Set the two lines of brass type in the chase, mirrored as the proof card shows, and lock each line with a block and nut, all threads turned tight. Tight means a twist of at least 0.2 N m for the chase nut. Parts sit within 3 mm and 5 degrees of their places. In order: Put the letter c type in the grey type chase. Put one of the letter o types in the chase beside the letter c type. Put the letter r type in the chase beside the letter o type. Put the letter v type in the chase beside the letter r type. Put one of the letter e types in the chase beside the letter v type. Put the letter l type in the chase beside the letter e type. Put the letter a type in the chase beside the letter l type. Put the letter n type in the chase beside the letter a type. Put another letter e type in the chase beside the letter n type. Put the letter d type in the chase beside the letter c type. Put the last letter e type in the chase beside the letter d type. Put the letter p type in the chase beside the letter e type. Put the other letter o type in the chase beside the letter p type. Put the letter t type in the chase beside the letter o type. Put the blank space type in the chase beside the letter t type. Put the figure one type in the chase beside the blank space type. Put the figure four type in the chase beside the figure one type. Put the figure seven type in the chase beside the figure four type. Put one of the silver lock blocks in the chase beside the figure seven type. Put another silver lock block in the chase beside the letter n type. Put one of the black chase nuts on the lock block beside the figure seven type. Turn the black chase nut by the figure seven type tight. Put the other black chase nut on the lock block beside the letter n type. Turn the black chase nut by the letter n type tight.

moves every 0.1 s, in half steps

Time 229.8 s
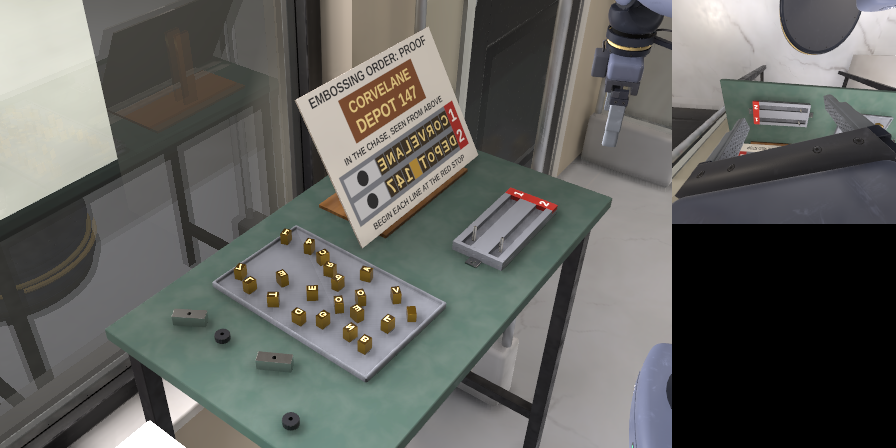C537 R610653511500600499471499404110e628571431

hold
B505500500
B517500500
B532500500
B544500500
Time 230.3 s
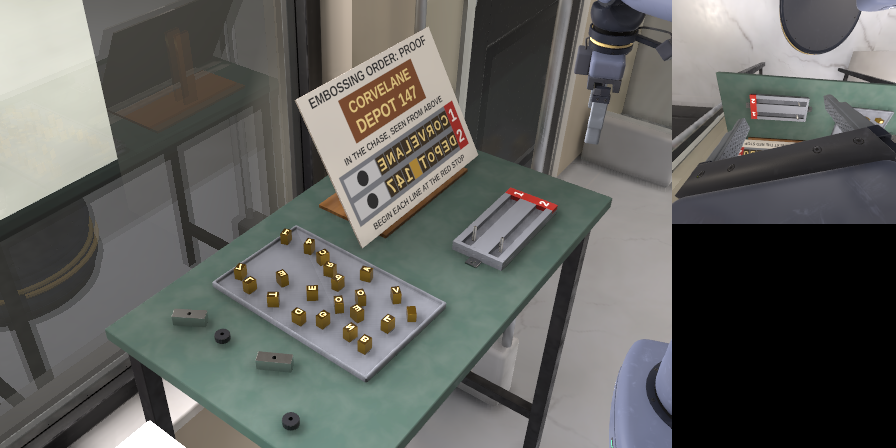C537 R603652513500600499471499404110e621571434

B552500501
B554501501
B549501500
B540500500
B527500500
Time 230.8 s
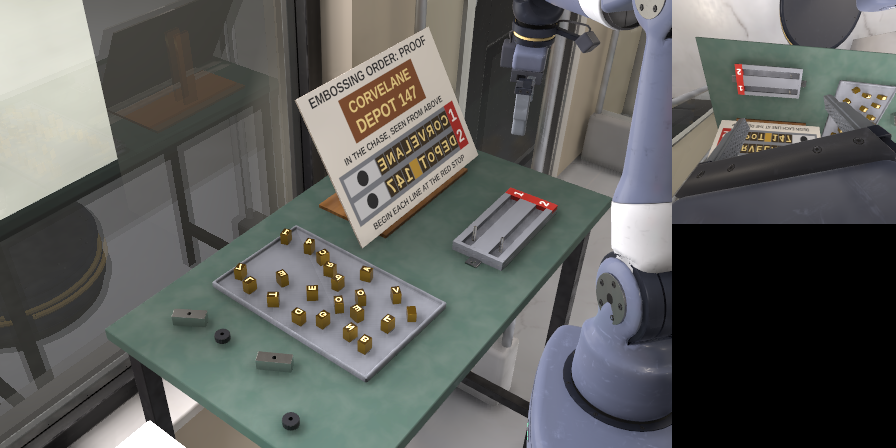C537 R575653521500600499471499404110e595571441

B511500500
hold
hold
hold
hold
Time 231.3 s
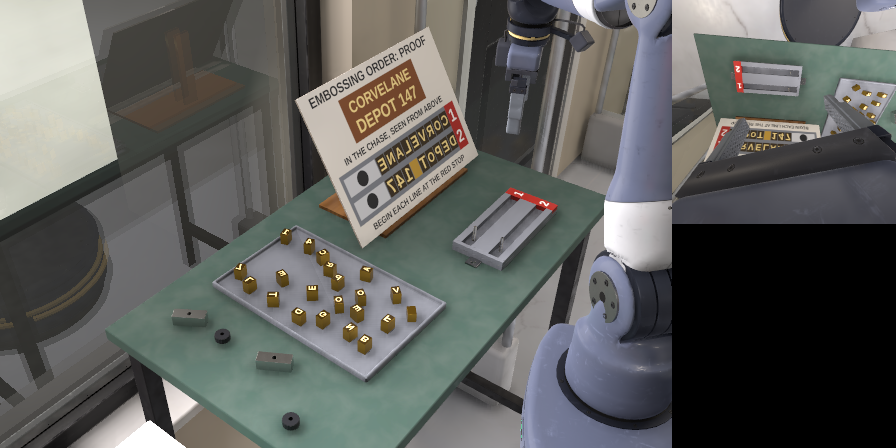C537 R574653521500600499471499404110e593571442

hold
hold
R488500497500504500460
R468500494502508500460
R432500492504514500460
R401502486506522500460
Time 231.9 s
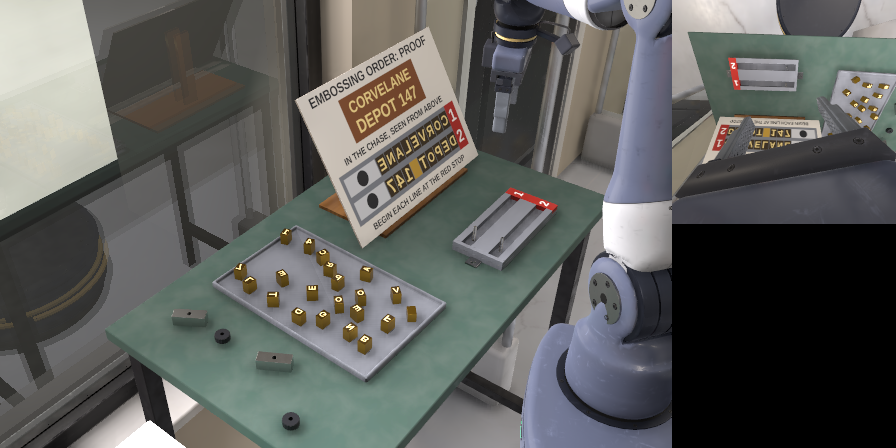C537 R569653521500600500467500406092e591571442

R381516483508528502460
R377532483508530502460
R375560485506530502462
R371584485508530504500
R373594485508530504500
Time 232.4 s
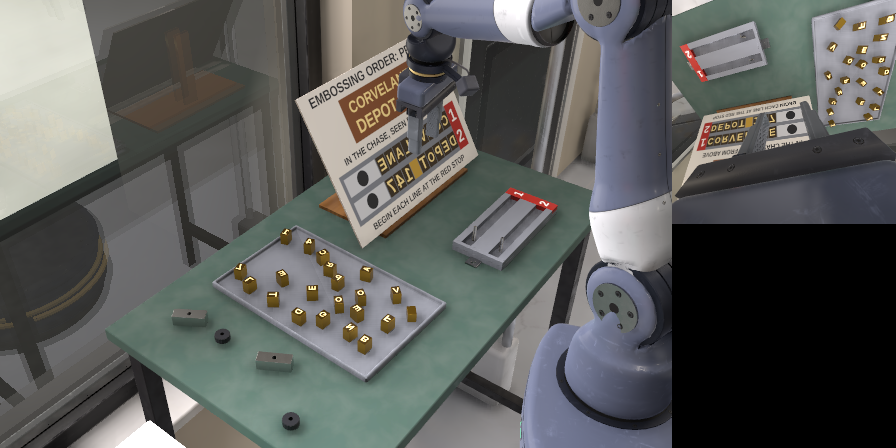C537 R532665516501600508440507420043e578574448

R375594483508530504500
R375594483508530506500
R379596483508528506500
R395596486506524506500
R416594489506520504500
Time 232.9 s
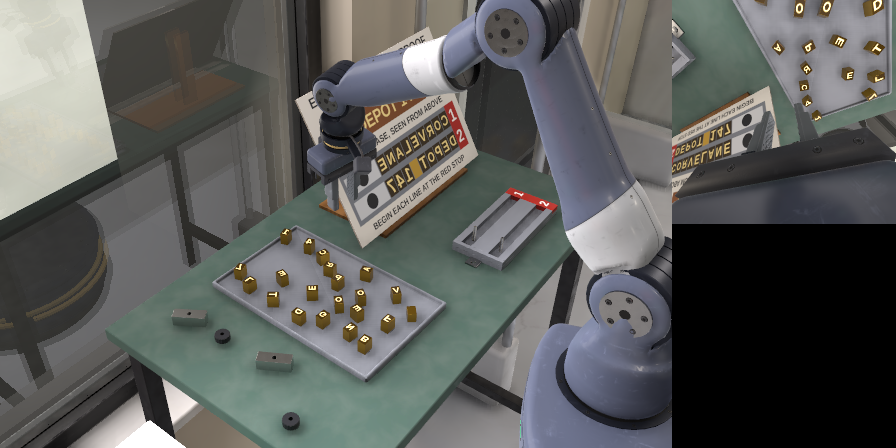C537 R500691511500599515421509439032e555587457

R446594495504514504500
R472588498502506504500
R492564500502502502500
R500538500
R502516500
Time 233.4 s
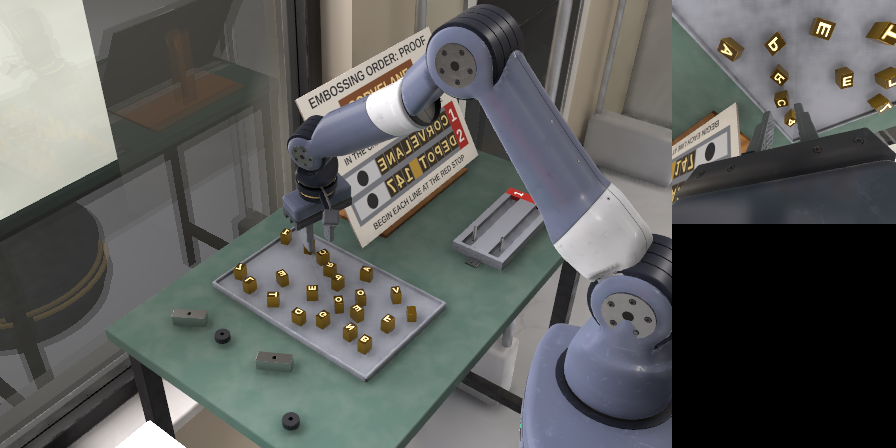C537 R491711510500599517417509445032e543598462

hold
hold
hold
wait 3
R504496500
hold
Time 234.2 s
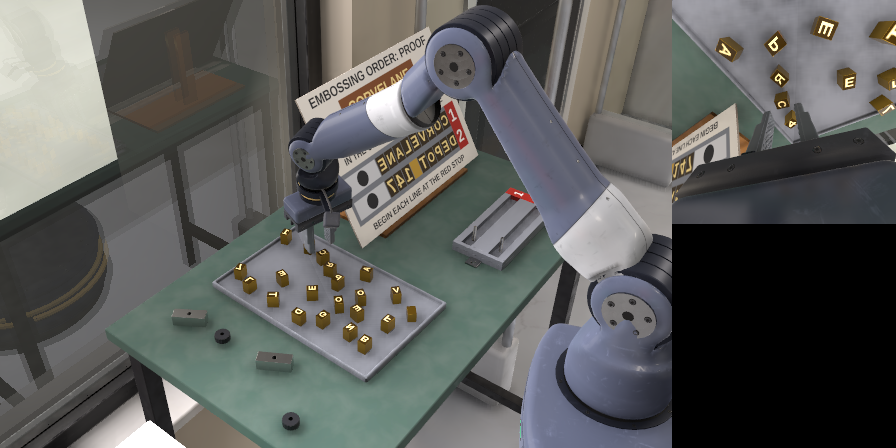C537 R492711510500599517417509445032e543598462

hold
R502500498
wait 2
R504506500
R506514500500498500500
R504520498
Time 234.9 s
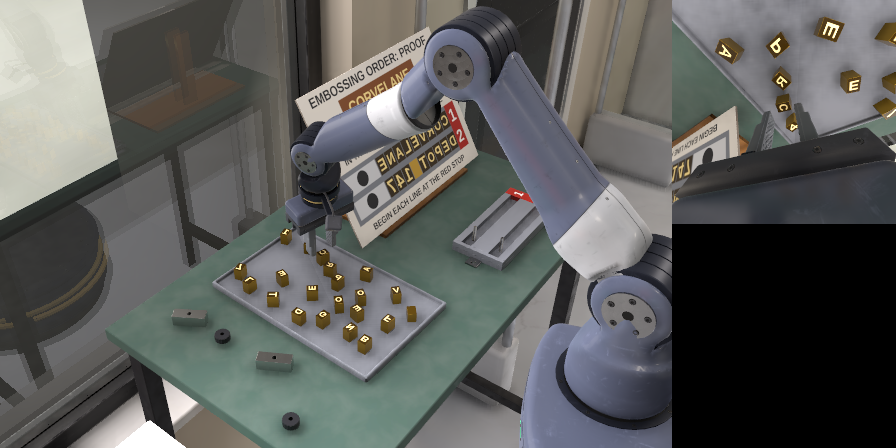C537 R492714510500599517418509444032e543598463

R502522498
R502516500
R502508500500500500484
R502502500
hold
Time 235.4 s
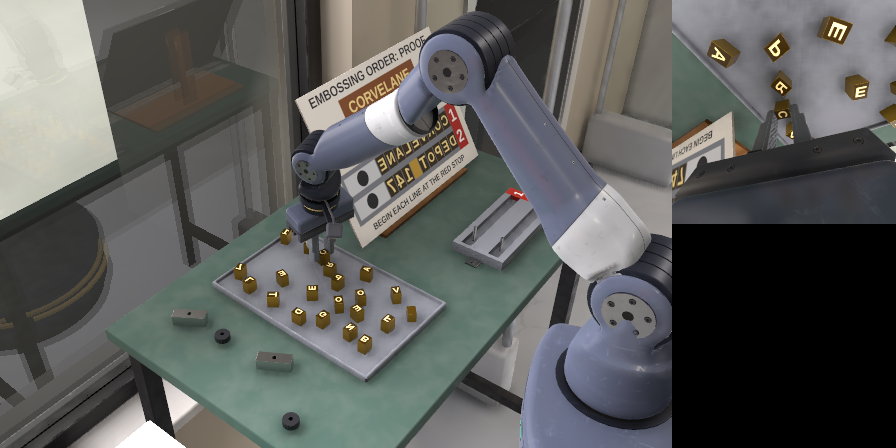C537 R492717510500599517418509444021e542600464

hold
R502496498
R502480498
R504460500498498500495
R522438505498488500500
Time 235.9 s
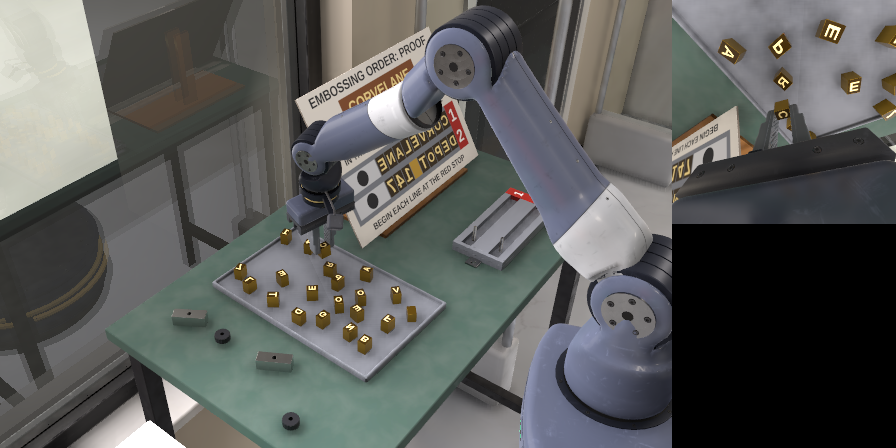C537 R493711510500599516419509442019e543598463

R549424511496476498500
R591432521494454496500
R624452533492434494500
R638476542490426493500
R642492546490424493500
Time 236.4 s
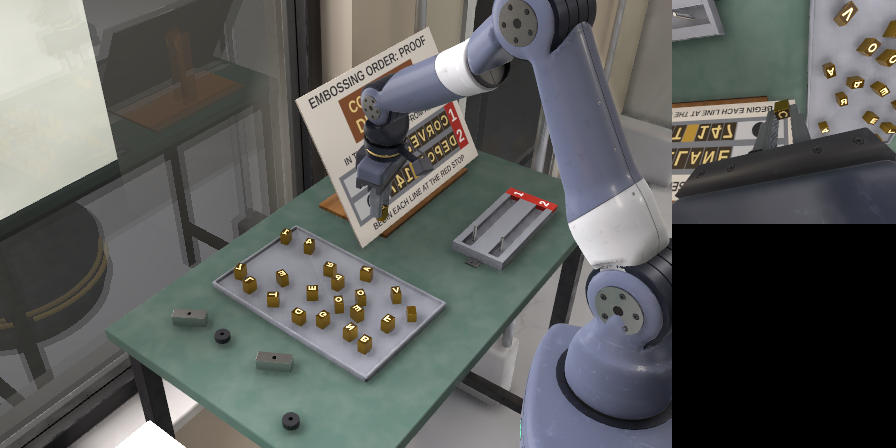C537 R522698519496600508460506408019e563585463

R643500550492422496500
R643500554492420498500
R637500558494422500500
R635500564494422502500
R634500568494422504500
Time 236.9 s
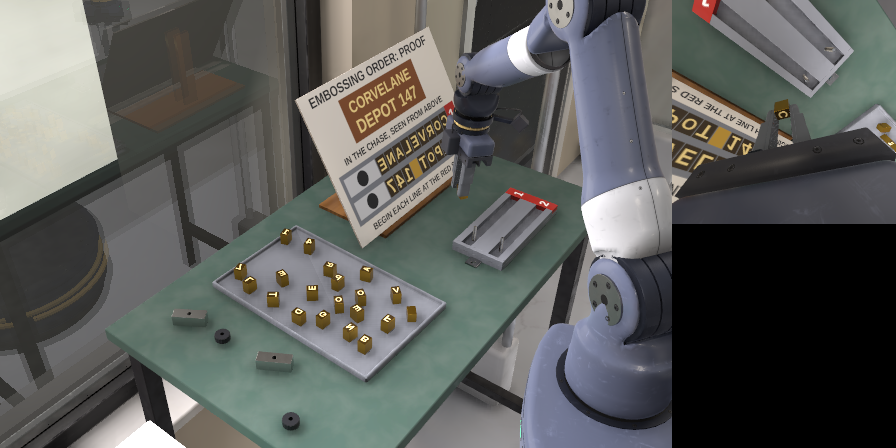C537 R560698535493600497533499406019e581585472

R630500571496422504500
R613508564496430506500
R595520557498442506500
R568542542500458504500
R539558524500474502500
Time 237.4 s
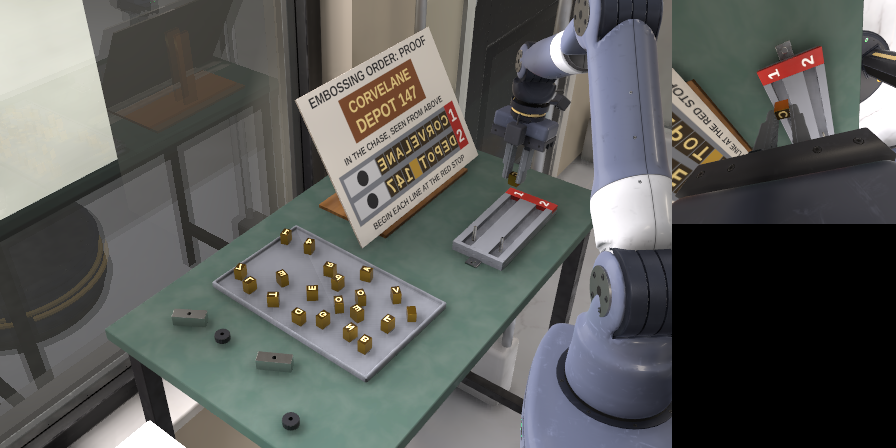C537 R584703550491599490575500434019e594595487

R515552511
R504532504
hold
R498502498
hold
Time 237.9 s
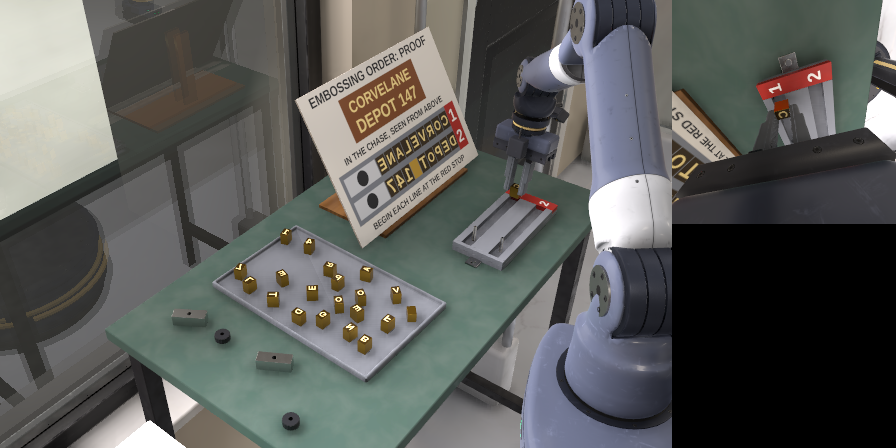C537 R586711551491599489578500437019e594600491

hold
R500498498500498500500
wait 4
R498498498
hold
R498500498
hold
